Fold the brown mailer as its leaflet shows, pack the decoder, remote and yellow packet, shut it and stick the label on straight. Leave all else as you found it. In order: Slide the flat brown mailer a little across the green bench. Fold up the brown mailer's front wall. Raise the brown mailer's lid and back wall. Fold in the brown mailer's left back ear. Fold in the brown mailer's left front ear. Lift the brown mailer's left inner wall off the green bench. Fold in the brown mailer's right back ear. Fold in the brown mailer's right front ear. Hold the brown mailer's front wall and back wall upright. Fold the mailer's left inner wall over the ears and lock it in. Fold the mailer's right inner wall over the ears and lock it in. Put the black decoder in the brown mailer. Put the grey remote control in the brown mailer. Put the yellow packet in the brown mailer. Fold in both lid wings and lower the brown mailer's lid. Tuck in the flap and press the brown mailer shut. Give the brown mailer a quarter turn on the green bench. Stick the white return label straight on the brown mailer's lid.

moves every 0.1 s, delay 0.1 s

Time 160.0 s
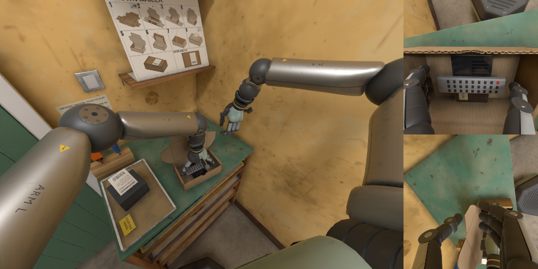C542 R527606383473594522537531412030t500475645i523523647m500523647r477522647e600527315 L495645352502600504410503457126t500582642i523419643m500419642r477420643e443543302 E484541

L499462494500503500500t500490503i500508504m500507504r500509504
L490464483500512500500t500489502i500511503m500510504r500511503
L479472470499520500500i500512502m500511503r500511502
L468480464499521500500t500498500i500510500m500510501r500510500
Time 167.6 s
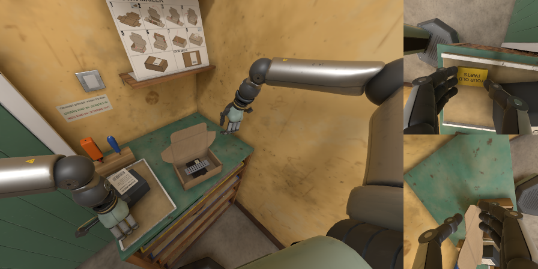C542 R528606383473594522537531412030t500475645i523523647m500523647r477522647e600527315 L428647291502600497430504572055t500537645i523465647m500464647r477464647e369539263 E484541

L500499499500498500500t500512500i500489500m500489500r500489500
L500500499501498500500t500512500i500489500m500489500r500489500
L500500499501498500500i500492500
L500500499500497500500
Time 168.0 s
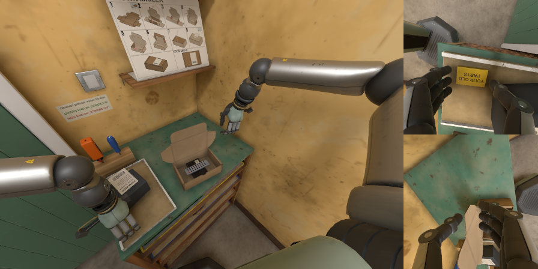C542 R528606383473594522537531412030t500475645i523523647m500523647r477522647e600527315 L428647291502600497429504570076t500548645i523454647m500453647r477453647e369539263 E484541

hold
L500499499500498500500
L500499499500497500500
hold
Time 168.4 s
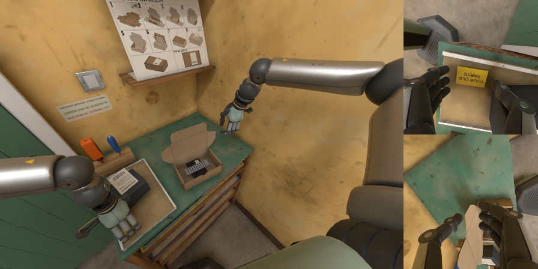C542 R528606383473594522537531412030t500475645i523523647m500523647r477522647e600527315 L428647291503600497425504567080t500550645i523452647m500452647r477452647e369539263 E484541

L500500499500498500500
L500500499500498500500
L500500499500498500500
hold
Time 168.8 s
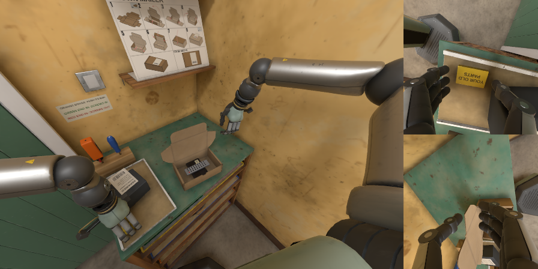C542 R528606383473594522537531412030t500475645i523523647m500523647r477522647e600527315 L428647291503600497424504565080t500550645i523452647m500452647r477452647e369540263 E484541

hold
hold
L500501499
L500503499
L500505499
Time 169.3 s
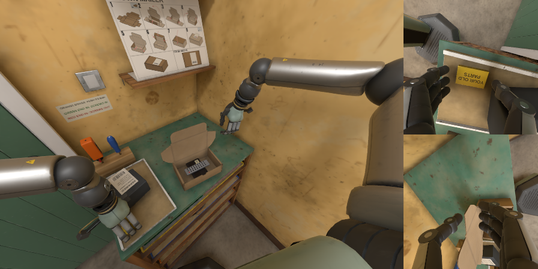C542 R528606383473594522537531412030t500475645i523523647m500523647r477522647e600527315 L428648291503600497424504564080t500550645i523452647m500452647r477452647e369540263 E484541

L500505499
L500504499
L500503499
L500503499
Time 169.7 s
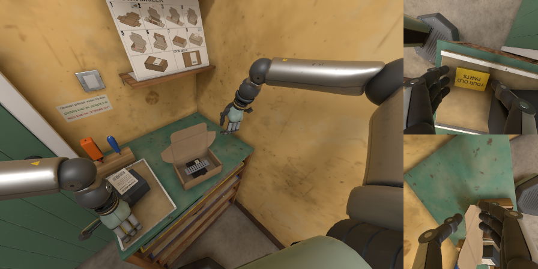C542 R528606383473594522537531412030t500475645i523523647m500523647r477522647e600527315 L428650291503600497424504565080t500550645i523452647m500452647r477452647e369542264 E484541

L501502499
L501502499
L500502499
L500499499
